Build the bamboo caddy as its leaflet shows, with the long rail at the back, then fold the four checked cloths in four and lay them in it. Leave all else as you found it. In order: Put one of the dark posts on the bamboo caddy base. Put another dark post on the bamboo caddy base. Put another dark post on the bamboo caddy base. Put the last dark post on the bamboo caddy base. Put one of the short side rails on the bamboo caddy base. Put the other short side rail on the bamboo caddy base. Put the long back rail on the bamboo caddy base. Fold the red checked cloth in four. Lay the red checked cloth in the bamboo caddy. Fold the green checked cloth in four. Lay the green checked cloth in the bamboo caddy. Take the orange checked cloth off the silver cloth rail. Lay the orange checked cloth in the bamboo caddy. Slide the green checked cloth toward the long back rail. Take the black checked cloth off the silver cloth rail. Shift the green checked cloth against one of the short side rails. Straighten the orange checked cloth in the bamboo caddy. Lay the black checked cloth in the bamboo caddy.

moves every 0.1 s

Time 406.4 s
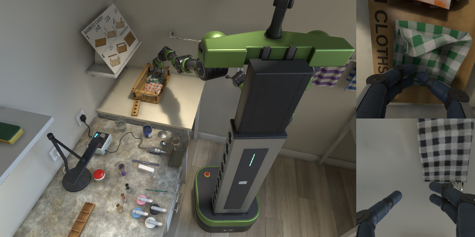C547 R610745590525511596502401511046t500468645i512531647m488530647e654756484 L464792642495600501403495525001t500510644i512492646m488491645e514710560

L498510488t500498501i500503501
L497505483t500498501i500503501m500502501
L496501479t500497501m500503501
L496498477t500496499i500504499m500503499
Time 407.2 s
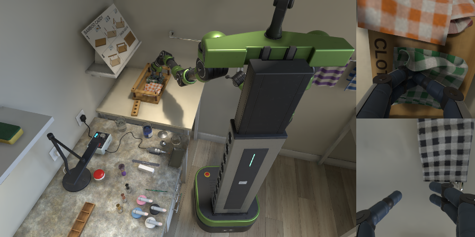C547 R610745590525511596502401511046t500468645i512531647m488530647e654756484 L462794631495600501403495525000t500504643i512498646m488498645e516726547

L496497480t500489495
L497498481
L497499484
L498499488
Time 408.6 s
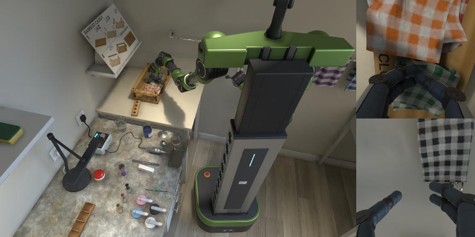C547 R610745590525511596502401511046t500468645i512531647m488530647e654756484 L461791625495600501403495525000t500508644i512493646m488492646e517732541

L507480504501499500500t500506501i500494501m500494501
L509478503502498500500t500508500i500492500m500492500
L511477500502496500500t500504500i500496500m500496500
L512475498503495499500t500506500i500494500m500494500
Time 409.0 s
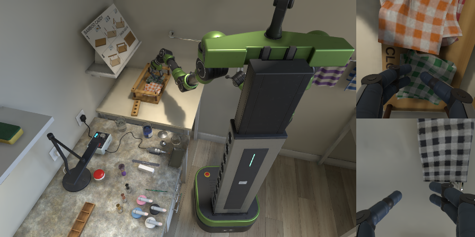C547 R610745590525511596502401511046t500468645i512531647m488530647e654756484 L462786626495600502403495524014t500516645i512485646m488485646e518732541

L513475496503495499500
L513476496503495499500t500505500i500495500m500495500
L512478496502495499500t500504500i500496500m500496500
L511481497502496499500i500497500
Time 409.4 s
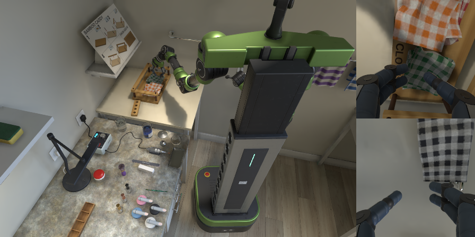C547 R610745590525511596502401511046t500468645i512531647m488530647e654756484 L466778625496600505402495518027t500522645i512479646m488479646e519734540

L509485497
L506491498501498500500
hold
hold
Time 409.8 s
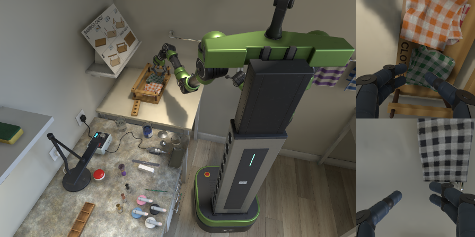C547 R610745590525511596502401511046t500468645i512531647m488530647e654756484 L468774625496600506401495515029t500524645i512477646m488477646e520734540

hold
R501499499 L501498499
R501494499e500495500 L501493499e500494501
R501486499e500486500 L501485499e500485501
R501476499e500477500 L501475499e499476501
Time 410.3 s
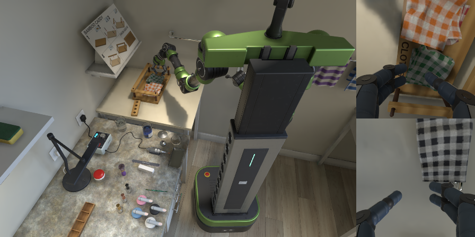C547 R610744590525511596502401511046t500468645i512531647m488530647e654755485 L468774625496600506401495515029t500524645i512477646m488477646e520733540

R501469498e499472501 L501468499e499470501
R501466498e499470501 L501465498e499469502
R501468499e499470501 L501468498e499469501
R501475499e501473499 L501475499e500472501
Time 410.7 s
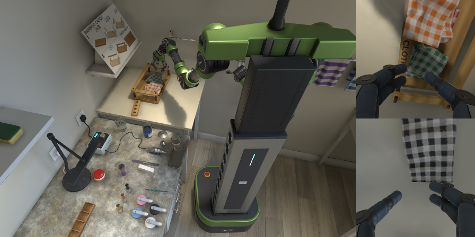C547 R610735590525511596502401511046t500468645i512531647m488530647e654746485 L468764625496600506401495515029t500524645i512477646m488477646e520724540

hold
L501493499
hold
hold
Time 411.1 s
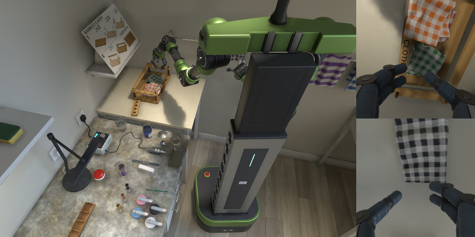C547 R610730590525511596502401511046t500468645i512531647m488530647e654742484 L468760625496600506401495515029t500524645i512477646m488477646e520720540

R501498500 L505498496502497498500
R501497500501500500500 L511498492504494496500t500501500i500499500m500499500
R501495501 L518498487507489493500
R501494501 L525497483509486491500
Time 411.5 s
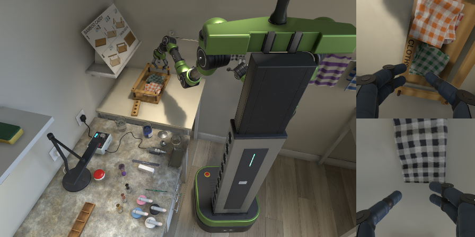C547 R610730590525510596502401510046t500468645i512531647m488530647e654742485 L471760623499600509401498510030t500524645i512477646m488477646e521722538

R502493502501500500500 L529496481510484489500
R502493502 L532494480511483489500i500499500
R502493502502500500500 L533493480512483488500
R502493502 L534492480512483488500t500501500m500499500
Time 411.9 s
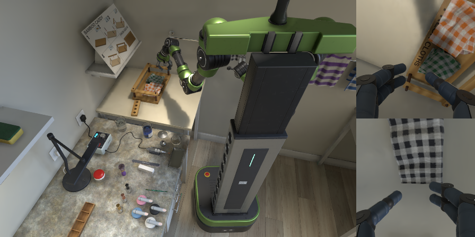C547 R610728591525509596502400509046t500468645i512531647m488530647e653742485 L481758617508597523401511491031t500525645i512476647m488476646e524727530

R502493502 L534490480512483488500
R502492502501500500500 L534489480512483488500
R502493503501500500500 L534487480512484488500
R502493503 L534486481513484488500t500501500i500499500m500499500
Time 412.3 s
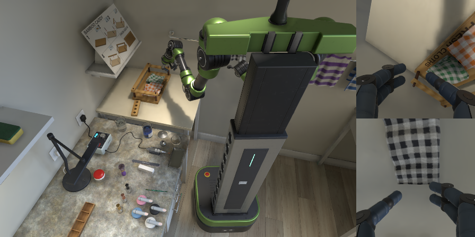C547 R611726592525508596502400508046t500468645i512531647m488530647e653742486 L492755612514591538406525475033t500526645i512476647m488476647e528733522

R502493503502500500500 L534485481513484488500
R502492502 L534484482513484488500
R502492502 L533484483513484488500
R502493502501500500500 L532483485513485488500t500501500i500499500m500499500
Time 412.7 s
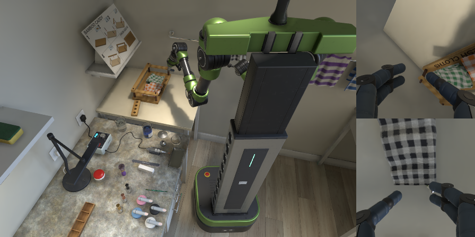C547 R611723594525507597502400506046t500468645i512531647m488530647e652742487 L502750607517583554416541464034t500526645i512475647m488475647e533737513

R502493502501500500500 L531484487513485487500
R502493502 L531484489513485487500i500499500
R502493502502500500500 L530486491513485487500
R502493502 L530486494513486486500t500501500i500499500m500499500
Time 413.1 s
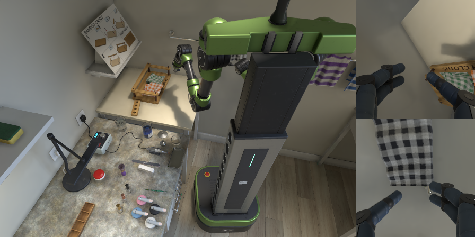C547 R611721595525505597502400505046t500468645i512531647m488530647e651742487 L511745604518572567429556458036t500527645i512474647m488474647e536739504

R502493502502500499500 L532484497514487486500
R502493502 L535483500515488486500i500499500m500499500
R502493502 L539481502516489486500
R502493502501500500500 L542478504516490485500t500501500i500499500m500499500
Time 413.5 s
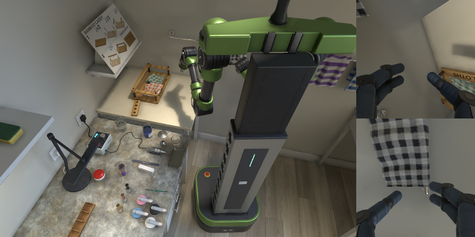C547 R612719596525504597501400504046t500468645i512531647m488530647e651742488 L522740605517557580444572460038t500528646i512473647m488473647e540741497

R502493502 L545476505516492484500
R502493502502500500500 L547474506517494484500i500499500m500499500
R502493502 L548473506517495483500
R502493501 L548472506517496483500t500501500i500499500m500499500
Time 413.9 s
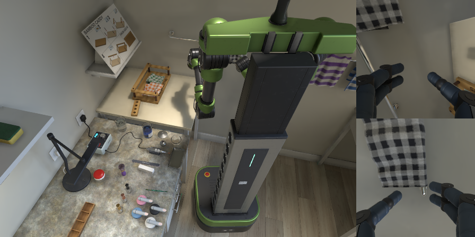C547 R612718596525503597501400502046t500468645i512531647m488530647e650742489 L534733607519542589458585469039t500529646i512472647m488472647e542742491

R502493501 L548471505516497482500
R502493501501500500500 L548471505516498482500
R502493502 L548470504515499481500
R502493502502500499500 L547471504515500481500
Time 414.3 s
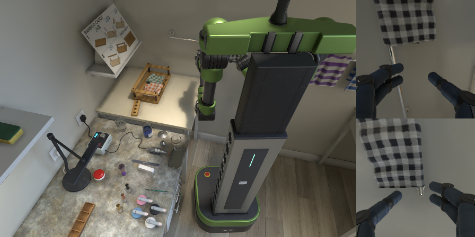C547 R613716597525502597501400502046t500468645i512531647m488530647e649742490 L549724610522522595476596483041t500530646i512472647m488472647e543742487

R502493502 L543473502513500482500
R502494501 L538475501512501483500i500499500m500499500
R502494500 L530479501509501486500
R502496500501500500500 L523484500507501489500
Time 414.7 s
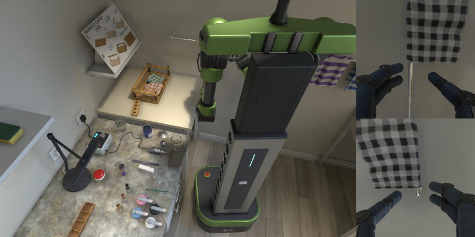C547 R613714598525500597500400500046t500468645i512531647m488530647e649742490 L563715611525504597496600497041t500530646i512471647m488471647e543742485

R501497500 L515490500
L508495499503501496500
hold
hold
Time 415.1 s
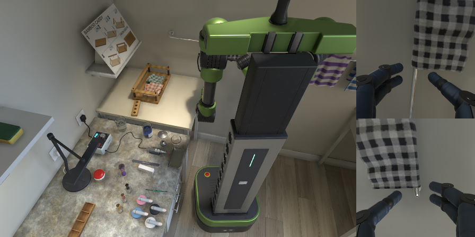C547 R613713598525500597500400500046t500468645i512531647m488530647e649742490 L565713611525500597500600500041t500530646i512471647m488471647e543742484

L500499499500500500500
hold
hold
hold
R502498504498500500500t500501500i500499500m500499500 L502499504t500501500
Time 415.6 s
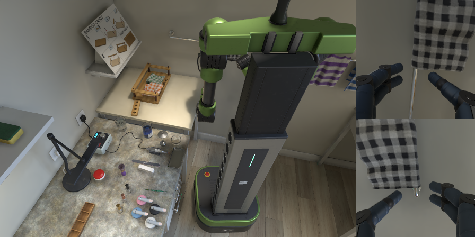C547 R613713598525500597500400500046t500468645i512531647m488530647e649742490 L565713611525500597500600500041t500530646i512471647m488471647e543742485

R503497510497500501500t500503500i500497500m500498500 L503500510t500502500i500498500m500498500
R505495518494500501500m500497500 L505500518
R506494525493500502500t500503500i500497500m500497500 L506501525
R507495529492500502500t500504499i500497499m500497499 L507501529
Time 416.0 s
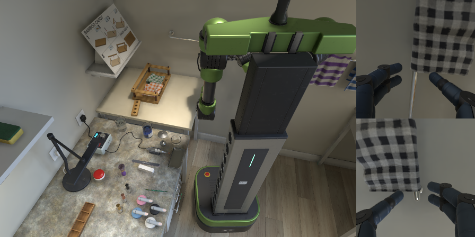C547 R614712603525505597501400504040t500471645i512528647m488528646e646741495 L566713615525500597500600500045t500531646i512469647m488469647e544742489

R507497531492500502500t500501500i500499500m500499500 L508500530
R508499531493500502500 L508500530
R508501529494500502500 L508499529
R508502524 L507499524
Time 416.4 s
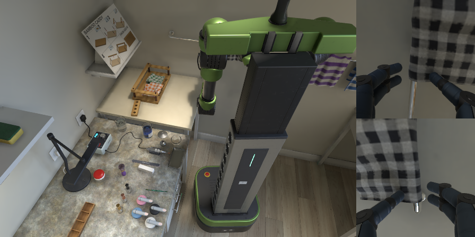C547 R617712614525513596504401513038t500472645i512527647m488527646e641739504 L569714626525500597500600500045t500531646i512469647m488469647e545741498

R506502518497500501500i500499500 L506499518
R504501511 L504499510
hold
L501499501
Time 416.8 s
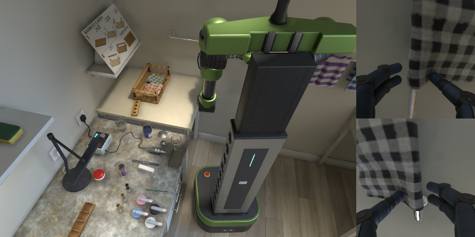C547 R618713618525516596504401515038t500472645i512526647m488527646e640738507 L570714630525500597500600500045t500531646i512469647m488469647e546740502

R500499499
hold
hold
hold
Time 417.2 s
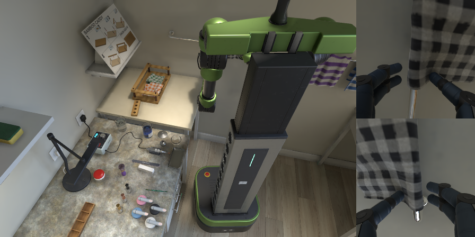C547 R618713618525516596504401515038t500472645i512526647m488527646e640738507 L570714630525500597500600500045t500531646i512469647m488469647e546740503

hold
L500500499
hold
hold
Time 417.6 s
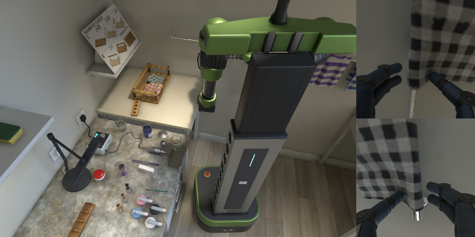C547 R618713618525516596504401515038t500472645i512526647m488527646e640738507 L570714630525500597500600500045t500531646i512469647m488469647e546740503

hold
hold
hold
hold
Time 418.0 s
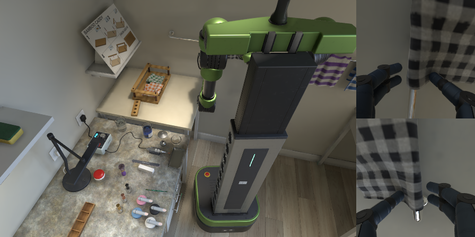C547 R618713618525516596504401515038t500472645i512526647m488527646e640738507 L570714630525500597500600500045t500531646i512469647m488469647e546740503

hold
hold
hold
hold
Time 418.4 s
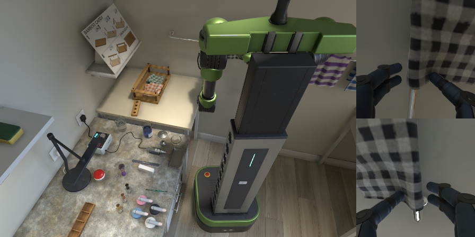C547 R618713618525516596504401515038t500472645i512526647m488527646e640738507 L570714630525500597500600500045t500531646i512469647m488469647e546740503

Rt500504500i500495500m500495500 Lt500495500i500505500m500505500
hold
Rt500505500i500495500m500495500 Lt500495500i500505500m500505500
Rt500504500i500495500m500495500 Lt500495500i500505500m500505500
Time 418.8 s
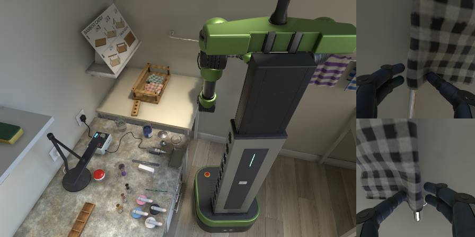C547 R618713618525516596504401515028t500477645i512521647m488522646e640738507 L570714630525500597500600500035t500526646i512474647m488474647e546740503

Rt500504500i500495500m500495500 Lt500495500i500505500m500505500
Rt500504500i500495500m500495500 Lt500495500i500505500m500505500
Rt500504500i500495500m500495500 Lt500495500i500505500m500505500
Rt500504500i500495500m500495500 Lt500495500i500505500m500505500
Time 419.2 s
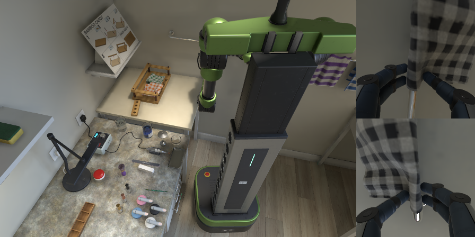C547 R618713618525516596504401515018t500481645i512516647m488516647e640738507 L570714630525500597500600500023t500520646i512480647m488480647e546740503

Rt500505500i500495500m500495500 Lt500495500i500505500m500505500
Rt500505500i500495500m500495500 Lt500495500i500505500m500505500
Rt500501500i500494500m500494500 Lt500495500i500506500m500505500
Ri500493499m500493499 Lt500495500i500506500m500506500
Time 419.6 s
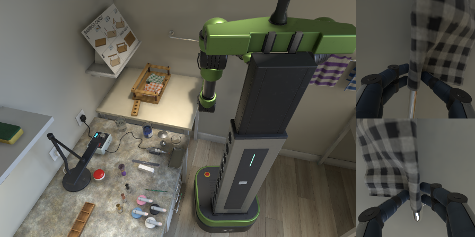C547 R618713617525515596504401515017t500481646i512514648m488515648e640738507 L570714630525500597500600500016t500516646i512483648m488483647e546740503

Ri500492499m500497499 Lt500496499i500507499m500507499
Rt500504498i500495498m500496498 Lt500498499i500508499m500508499
Rt500509497i500493497m500493497 Lt500496498i500505498m500504498
Rt500512496i500490496m500490497 Lt500492497i500508497m500507497
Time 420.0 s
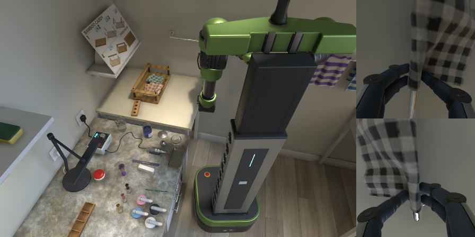C547 R618713618525515596504401515016t500481646i512513648m488514647e640738507 L570714630525500597500600500015t500516646i512484648m488484648e546740503

Rt500513495i500489495m500489496 Lt500488496i500510496m500510496
Lt500487495i500512495m500511495
Rt500512496 Lm500511496
Ri500489496
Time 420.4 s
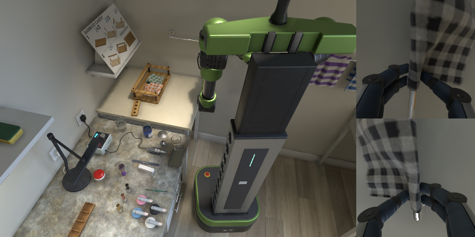C547 R618713618525515596504401515015t500482646i512513647m488514647e640738507 L570714630525500597500600500014t500515646i512484648m488484648e546740503

hold
hold
R500500498 L500499497
R499500496499500500500 L500499495501500501500
L499499495
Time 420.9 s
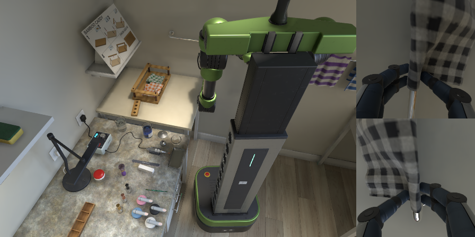C547 R618713618525516596504401515015t500482646i512513648m488514647e640738507 L570714630525500597500600500014t500515646i512484648m488484648e546740502

R499500495 L499499494
R499499494 L499499493
L499499493
R499499493 L499499493
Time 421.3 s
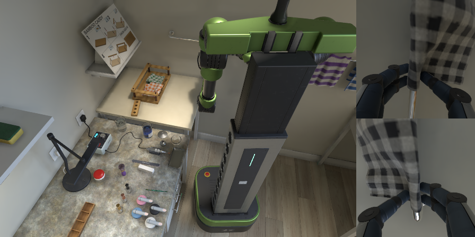C547 R618713617525516595504401516015t500482646i512514648m488515648e640738507 L570714630525499597500600501014t500515646i512483648m488484648e546740502

R498499493 L499499492
R498499493
R498499493 L499499493
L499499495
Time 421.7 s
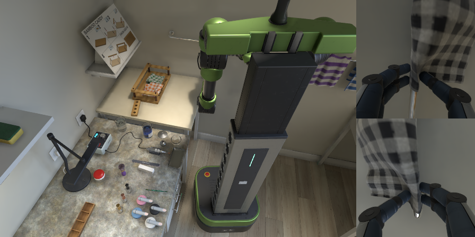C547 R617712615525516595504401516011t500485645i512513648m488513647e640739507 L570714628525499597500600501012t500514645i512484647m488485647e545740500

R500500498t500507497i500491496m500492497 L499500498t500491497i500510497m500510497
R501501501t500503499i500495498m500496499 L500500501t500493498i500507498m500507498
R501501501i500496499m500496499 L501500501
R501501500t500503499i500495499 L501500501t500495498m500505498
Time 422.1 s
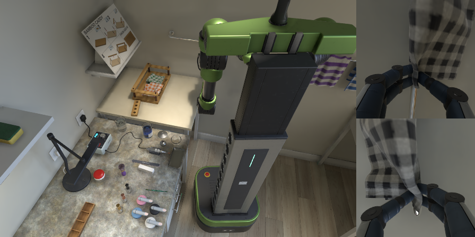C547 R617712614525516595504401515002t500489643i512508645m488509646e640739506 L569713626525499597500600501001t500508643i512490646m488491646e545741499

R501501499t500504498i500494498m500495498 L501500500t500495498i500506498
R501500499t500505498m500494498 L500500500
R501500498 L500500499
hold
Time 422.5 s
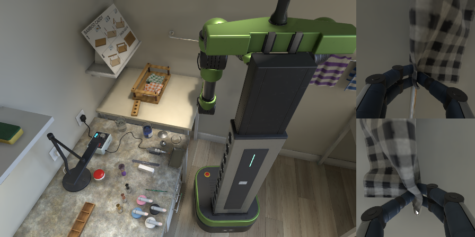C547 R617712614525516595504401516001t500490643i512508646m488508646e640739506 L569714626525499597500600501000t500507643i512491645m488492645e545741499

R500500497 L501500498
R500500497
R500500497 L500500497
R500500497 L500499497
